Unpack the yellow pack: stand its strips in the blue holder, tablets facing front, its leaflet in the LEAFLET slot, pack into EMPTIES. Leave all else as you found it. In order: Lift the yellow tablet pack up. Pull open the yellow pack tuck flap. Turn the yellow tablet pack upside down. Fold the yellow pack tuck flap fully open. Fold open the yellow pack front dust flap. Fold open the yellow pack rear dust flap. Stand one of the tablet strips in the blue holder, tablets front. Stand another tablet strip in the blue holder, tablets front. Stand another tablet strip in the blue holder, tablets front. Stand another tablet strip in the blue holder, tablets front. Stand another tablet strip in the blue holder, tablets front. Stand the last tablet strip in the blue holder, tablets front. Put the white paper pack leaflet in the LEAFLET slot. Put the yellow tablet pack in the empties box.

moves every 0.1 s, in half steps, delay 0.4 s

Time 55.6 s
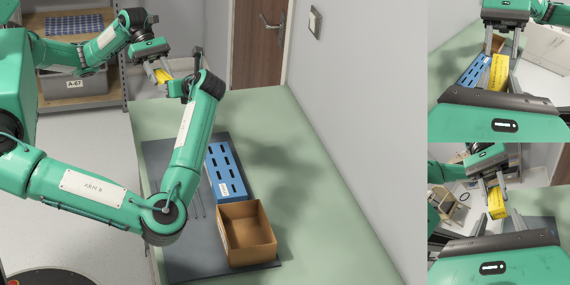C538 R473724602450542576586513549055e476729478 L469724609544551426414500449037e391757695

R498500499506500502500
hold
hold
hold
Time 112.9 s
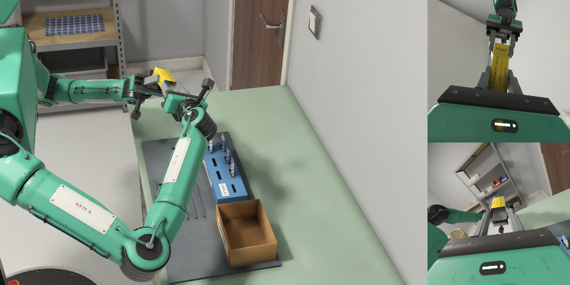C538 R474722600461508592586540533044e468741464 L470722611550440438586541530036e360779682

hold
R497500498500500500500
hold
R498498496
R504494488
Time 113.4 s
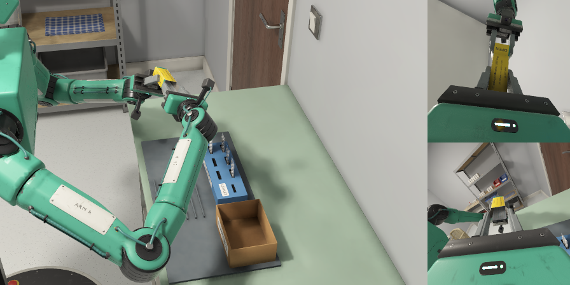C538 R474722599461508592586540533034e468741463 L470722611550440438586541530036e360779682

R511490476
R519490454
R526488435
R527486426497500500500
R528482429494504501500
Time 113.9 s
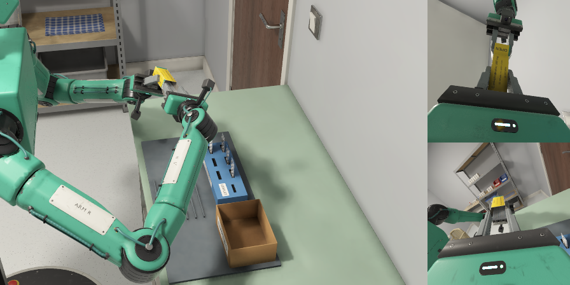C538 R474722599461508592586540533034e467741463 L470722611550440438586541530036e360779682

R524478448482512504500
R516474472468522509500
R514480495456530512500
R514494511447536515500
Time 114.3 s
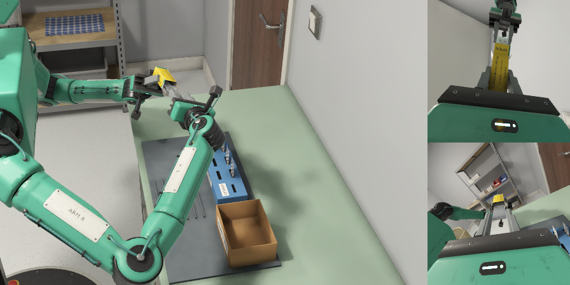C538 R480720586461509592586541532034e464740454 L470722611550440438586541530036e360779682

R525516521444538516500
R534538528444540516500
R541566532444540516500
R545588533443540517500
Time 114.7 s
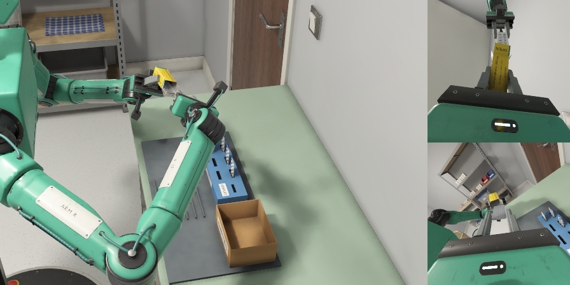C538 R485716579474527593586550509034e465724445 L470722610550440438586541530036e360779682

R545606536443542517500
R546614539442542514500
R542616541442540514500e533468641
R538614540443540517500e525480655
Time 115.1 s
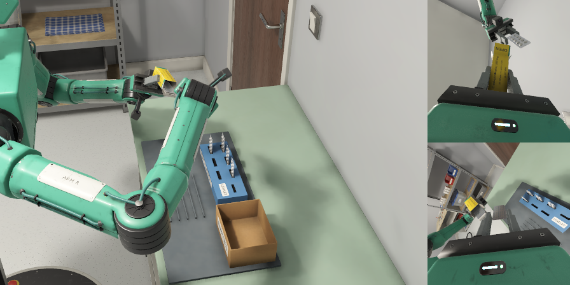C538 R492724585494562578576554463034e472700452 L470722611550440438586541530036e360779682

R532600538444540516500e515496662
R521584535447538515500
R510562527456530512500
R501540518468522509500
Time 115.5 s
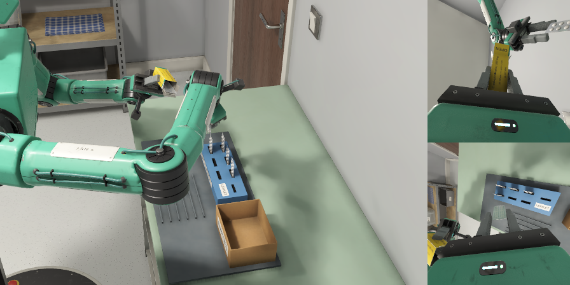C538 R503748593505589545553536423034e480691477 L470722611550440438586541530036e360779682

R497520508484512505500
R497506500
hold
hold
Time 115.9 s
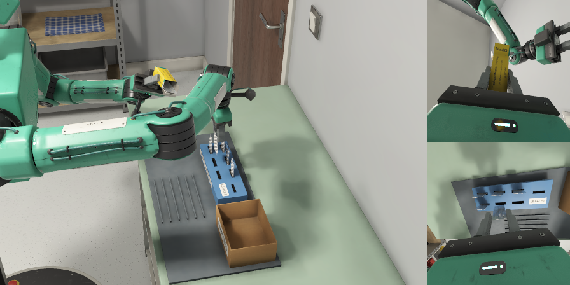C538 R509766600502600507527506404034e481691508 L470722611550440438586541530036e360779682

hold
hold
hold
R496504495
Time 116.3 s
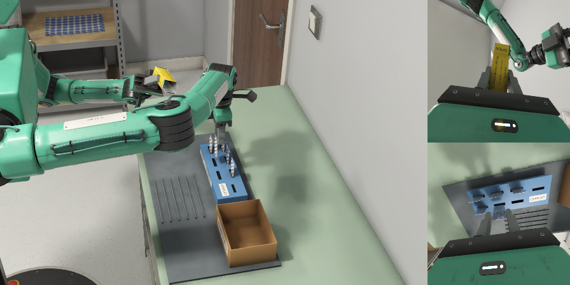C538 R509769601500600500522500402034e480692514 L470722611550440438586541530036e360779682

R495512494
R496522495
R500530497
R498536499
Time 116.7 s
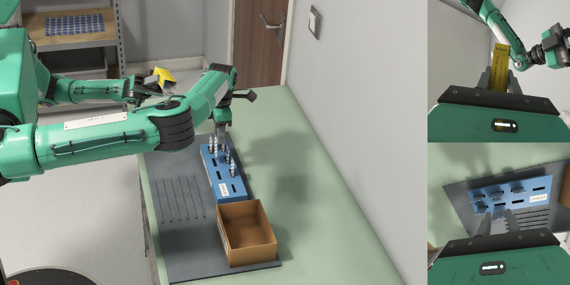C538 R509769601500600500522500403034e480692514 L470722611550440438586541530036e360779682

R498534499
R497524498
R498514496
R498506496
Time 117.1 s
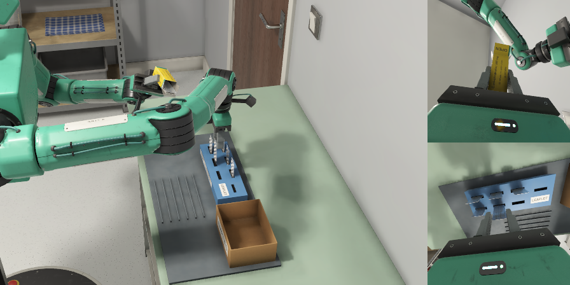C538 R508774601500600500522500403034e480695514 L470722611550440438586541530036e360779682

hold
R498498499
hold
hold
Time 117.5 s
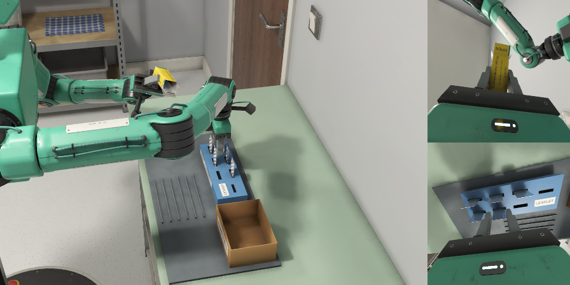C538 R508780601500600500522500403034e480698515 L470722611550440438586541530036e360779682

hold
hold
hold
hold
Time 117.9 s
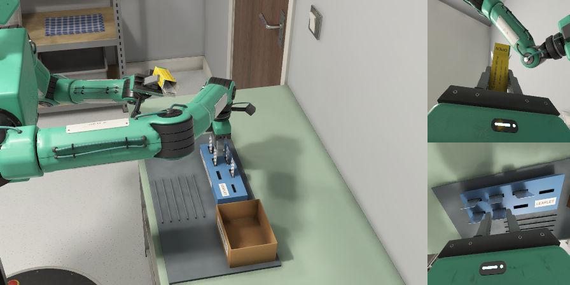C538 R508780601500600500522500403034e480698515 L470722611550440438586541530036e360779682

hold
hold
hold
hold
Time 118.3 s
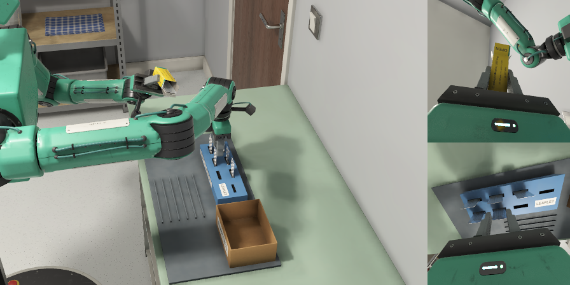C538 R508780601500600500522500403034e480698515 L470722611550440438586541530036e360779682

hold
R498498496500500500510
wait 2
R498498499
R498492499
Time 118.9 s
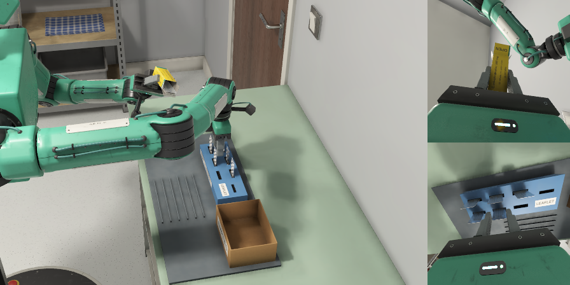C538 R508780601500600500522500403034e480698515 L470722611550440438586541530036e360779682

R497478498
R494458495507496498500
R489438492516488495500
R480426483532480491500
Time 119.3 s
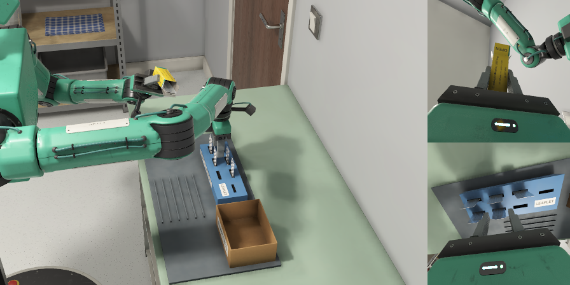C538 R508780601500600500522500403044e480698515 L470722611550440438586541530036e360779682

R469424477544470488500
R460420470553462485500
R451410466556460484500
R445402464558460486500e478516355
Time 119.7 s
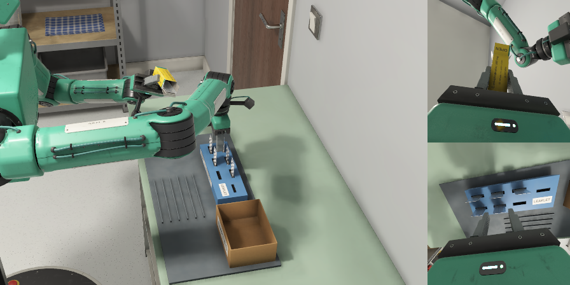C538 R507772600502600505526505404044e481694510 L470722611550440438586541530036e360779682

R445400464558460486500
R445400464559460484500
R445406464558460486500
R451414469558460486500
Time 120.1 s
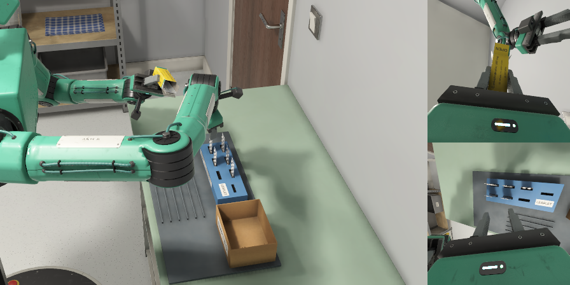C538 R501758596506593537548530417044e480692481 L470722611550440438586541530036e360779682

R460428473556460484500
R470448483556460484500
R477468498558460486500
R481486519555462486500
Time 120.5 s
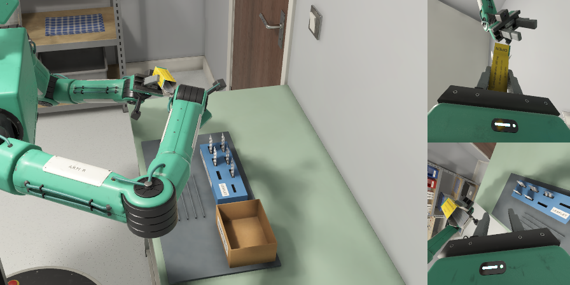C538 R487734588497565576574552458044e473700454 L470722611550440438586541530036e360779682

R477498545548468488500
R472504561535478493500
R470506565518488496500
R475504551507496498500
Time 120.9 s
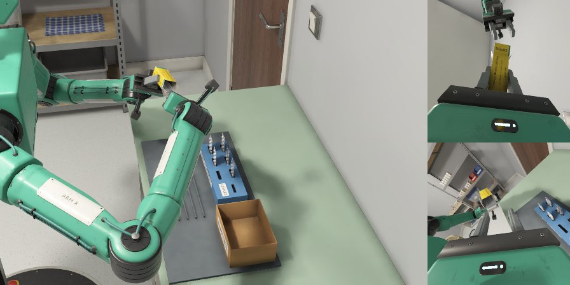C538 R480722584477531592586551505044e466722446 L470722610550440438586541530036e360779682

R484502528
R493500510
hold
hold
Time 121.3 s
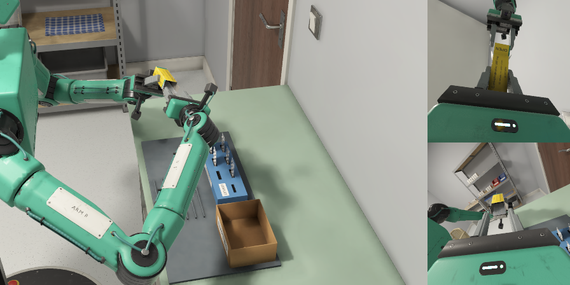C538 R476722594462510592586541531044e466741460 L470722611550440438586541530036e360779682

hold
R498498499500500500488
hold
hold
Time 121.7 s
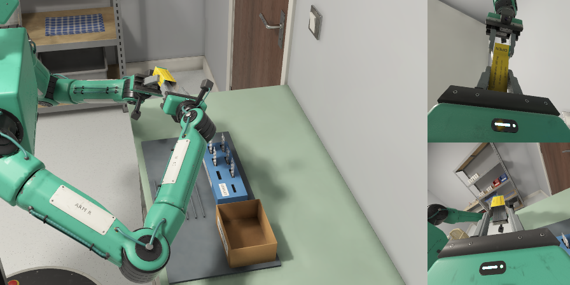C538 R473723600462509592586540532044e467741463 L470722611550440438586541530036e360779682

hold
R500496493
R506492485
R514490468
R520492445e487494463
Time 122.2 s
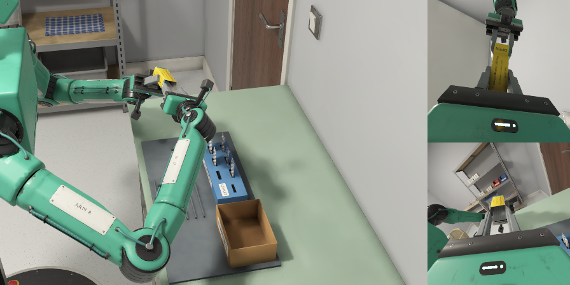C538 R474723600461509592586540532034e468741463 L470722611550440438586541530036e360779682

R528490429e482490450
R530484425497502500500
R527480436490508503500
R520474453478516506500
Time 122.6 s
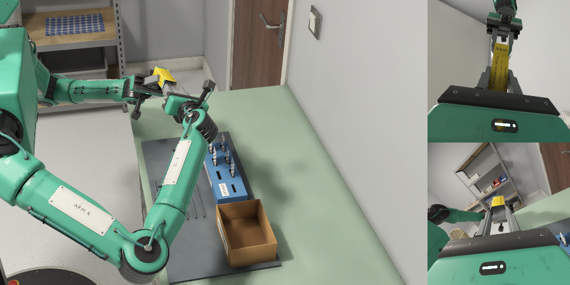C538 R475722597461509592586540532034e467741461 L470722611550440438586541530036e360779682

R516478472463524510500
R517484487451532513500
R524502498445538517500
R534526501444540516500
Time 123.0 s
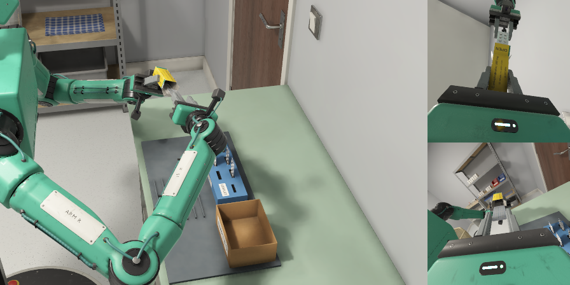C538 R482719582464511593586542528034e463737450 L470722610550440438586541530036e360779682

R543552502444540516500
R550576502443540517500
R554594505443540517500
R554608510443540517500
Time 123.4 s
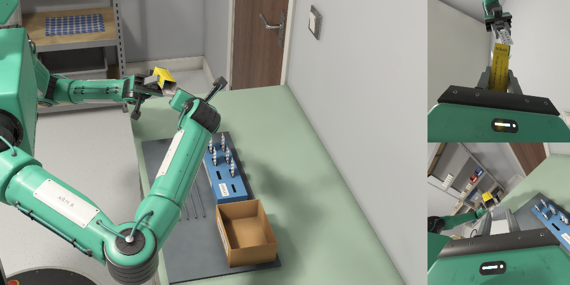C538 R486717578480535591585553499034e466713443 L470722610550440438586541530036e360779682

R552614514442540514500
R547616517442540514500
R539610518443540517500
R531594523444540516500
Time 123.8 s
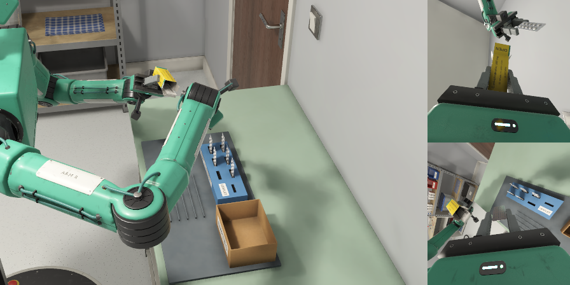C538 R498733579499573568569550447034e471696452 L470722611550440438586541530036e360779682

R519574524449534515500
R507552520462526512500
R501532513475518507500
R498512503489508502500
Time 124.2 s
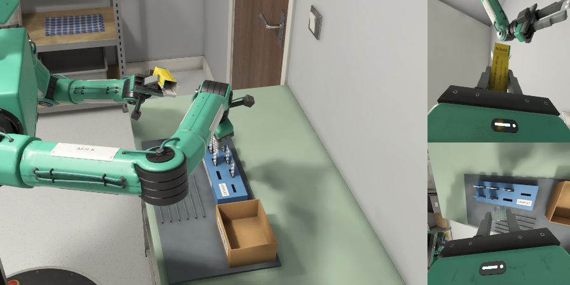C538 R509757582505595531543526414034e479692476 L470722611550440438586541530036e360779682

R496502499497502500500
hold
hold
R498498499
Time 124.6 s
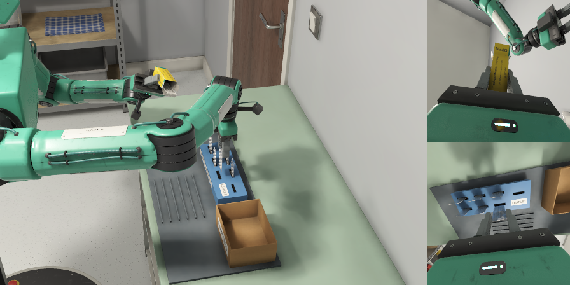C538 R512769586500600501523501403034e482692499 L470722611550440438586541530036e360779682

hold
R500500497
R498506496
R499516494
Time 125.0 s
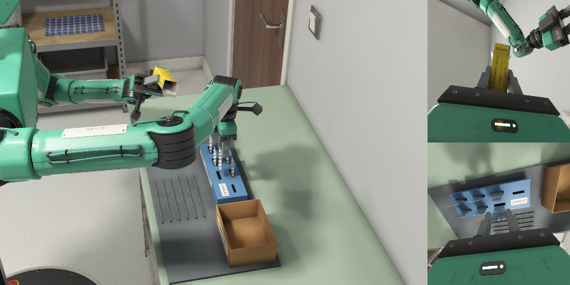C538 R512770586500600500522500402034e482693500 L470722611550440438586541530036e360779682

R498526496
R498532496
R498534499
R500530497
R498522499
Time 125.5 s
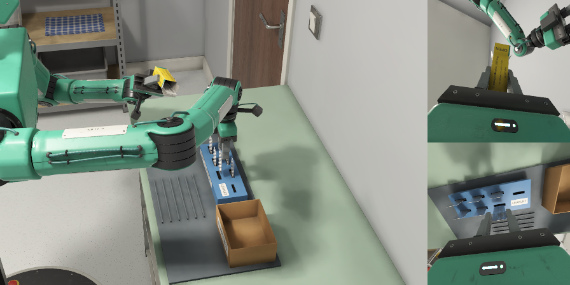C538 R512771586500600500522500402034e482694500 L470722611550440438586541530036e360779682

R500512497
hold
hold
hold
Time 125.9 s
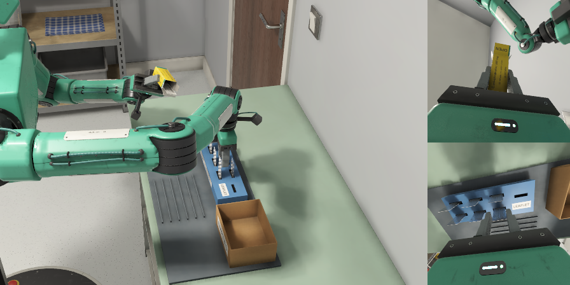C538 R512779586500600500522500403034e482698501 L470722611550440438586541530036e360779682

hold
hold
R497498498500500500513
hold
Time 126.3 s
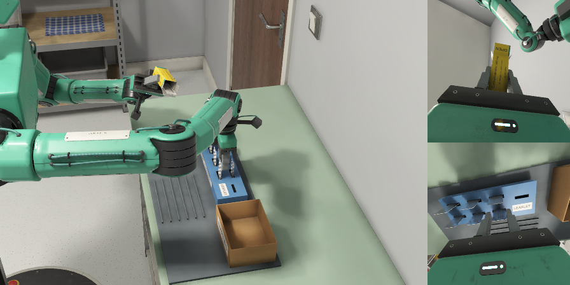C538 R512780586500600500522500403034e482699501 L470722611550440438586541530036e360779682

R498496499
R498486499
R497472498503500500500
R491450496511492496500e500474473
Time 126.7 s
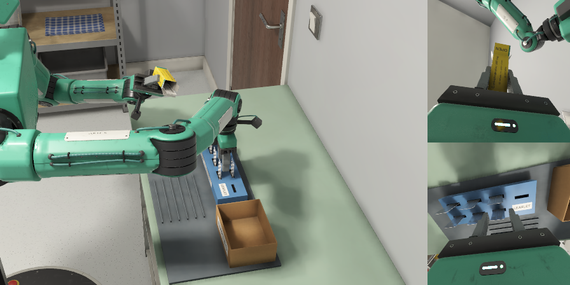C538 R512780586500600500522500403047e482699501 L470722611550440438586541530036e360779682

R482432497522484494500e498464446
R470426497537474490500e496478415
R458426496548466486500
R449416495555462483500
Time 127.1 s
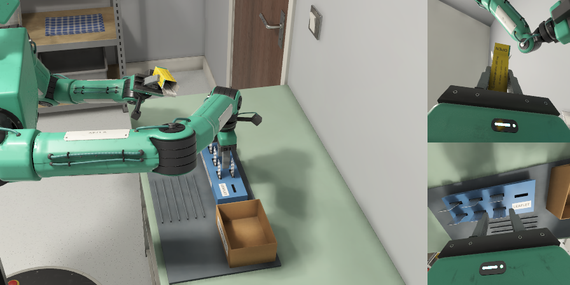C538 R512777586500600501523501403047e482697500 L470722611550440438586541530036e360779682

R439408495558460486500
R434402499558460486500
R432402497556460484500
R434402499558460486500
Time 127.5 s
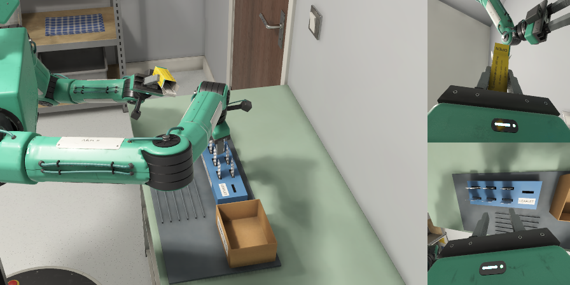C538 R505761586506595530544525414047e481692482 L470722611550440438586541530036e360779682

R437406498558460486500
R446420500558460486500
R456436500559460484500
R469456505558460486500
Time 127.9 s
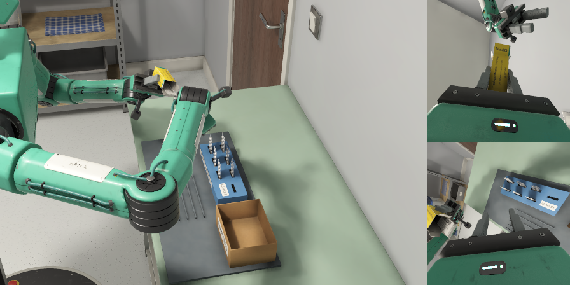C538 R491741585500574568569549447047e475697459 L470722611550440438586541530036e360779682

R477474511556460484500
R479492529552466486500
R477502548544472490500
R474506555528480493500
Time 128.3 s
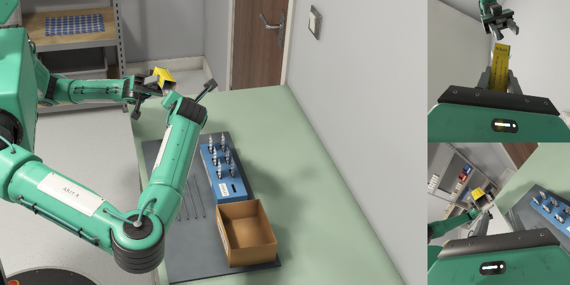C538 R480725585483541590584553492047e468712447 L470722611550440438586541530036e360779682

R476504552512490497500e511530553
R481500536
R490500517
hold
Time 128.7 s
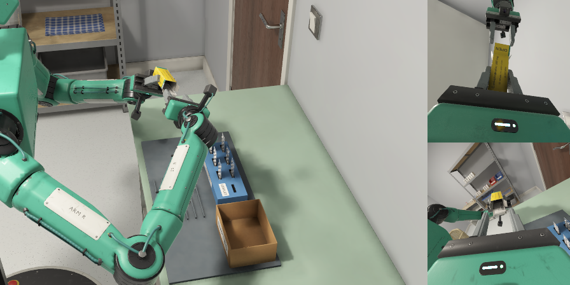C538 R476723593463511592586542529047e465738455 L470722610550440438586541530036e360779682

R498500499
hold
hold
hold
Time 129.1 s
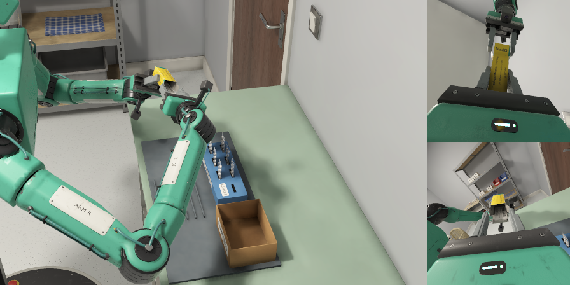C538 R473724599461509592586540532047e467742463 L470722611550440438586541530036e360779682

hold
hold
hold
hold
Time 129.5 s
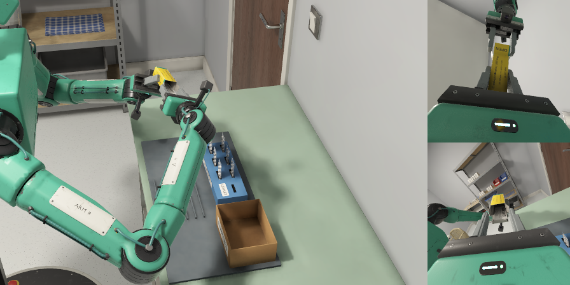C538 R473724599461509592586540532047e467742463 L470722611550440438586541530036e360779682

hold
R498498499500500500481
hold
hold
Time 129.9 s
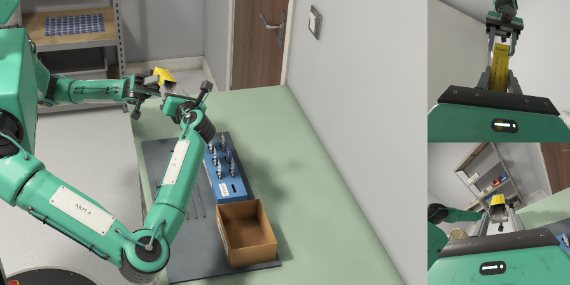C538 R473724599461509592586540532047e467742463 L470722611550440438586541530036e360779682

hold
R498496496
R503494490
R509490477
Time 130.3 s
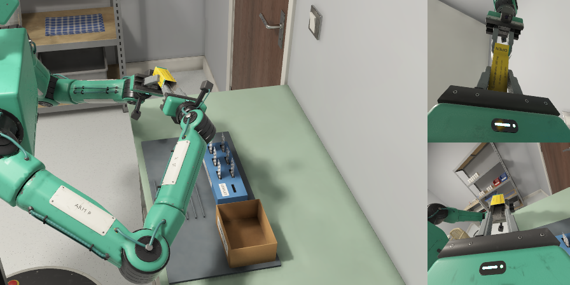C538 R473724599461509592586540532030e467742463 L470722611550440438586541530036e360779682

R518490456
R522492439
R527488433500502500500
R527484436494506501500
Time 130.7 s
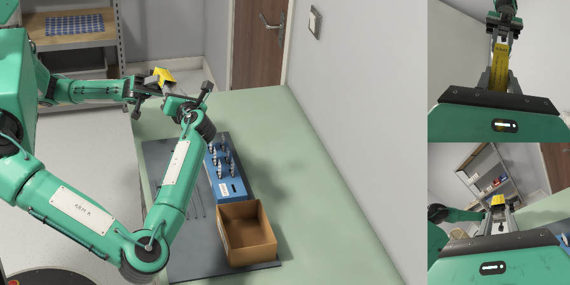C538 R474723598461509592586540532030e467742462 L470722611550440438586541530036e360779682

R525478449481514506500
R523478462466522509500 L498498499501500498500
R527486473453530513500 L497498500506500489500
R537500477447536515500 L496498499511498476500
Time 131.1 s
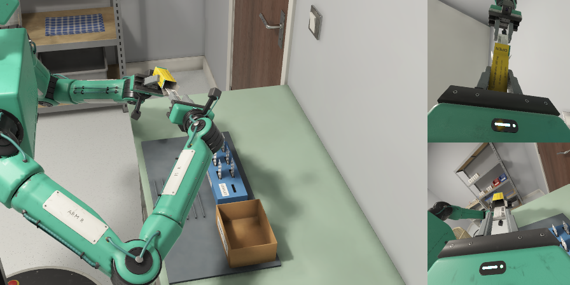C538 R480721586462509592586541531030e464741454 L470722611550440438586541530036e360779682

R551520478444540516500 L496496499518496459500
R563544475444540516500 L496496499526496442500
R572570473444540516500 L496498499530494433500
R575592476444540516500 L496498499529494430500
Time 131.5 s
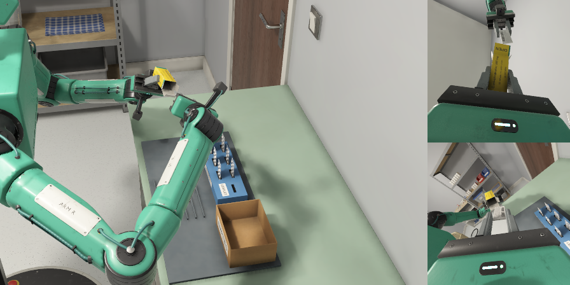C538 R486718578478533592586552502030e464724444 L469722610547439436588535532036e360779682

R577606480443540517500 L494498498529494430500e565498486
R575614483443540517500 L491498498532494429500
R567618490442540514500e542472598 L491500498532494429500
R557612497442540514500 L493500500532494429500
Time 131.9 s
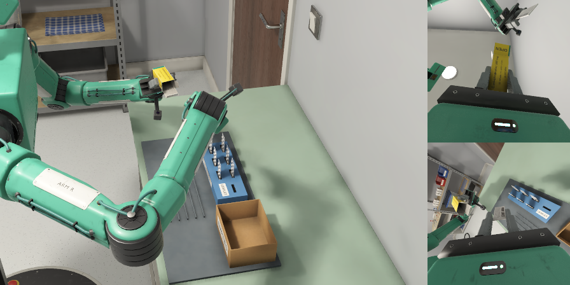C538 R500730572497567574573552456030e467704444 L469722610522436426592488538036e369780679

R544596505444540516500 L494500498531494428500
R532582511447536515500 L496500499531496431500
R517558515457528511500 L496500499527496440500e546478502
R503538512470520507500 L497500498520496453500
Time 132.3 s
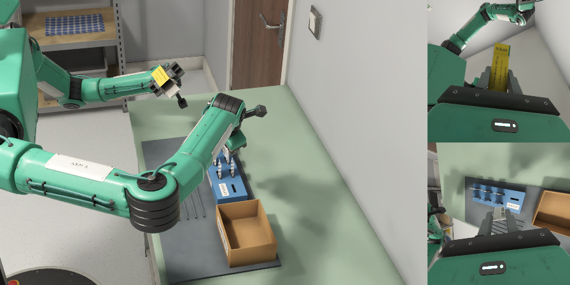C538 R516755569505592539549532419030e475697459 L468722610496450413569436533036e382778678

R495518506485512504500 L495498494511498471500
R494504501496504502500 L496498495507498488500
R497500498
hold
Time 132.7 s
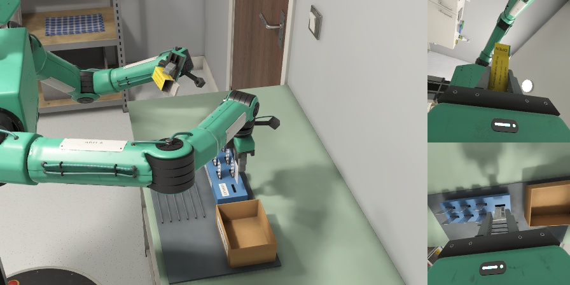C538 R523770571501600504525504403030e481695484 L468723610481475405530406519036e393773679

L498498499500500500500
hold
hold
hold
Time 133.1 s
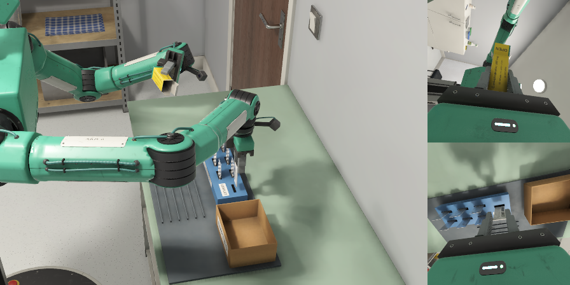C538 R523771571500600500522500402030e482696490 L467723610480481404520403515036e395771679

hold
hold
hold
R494504498
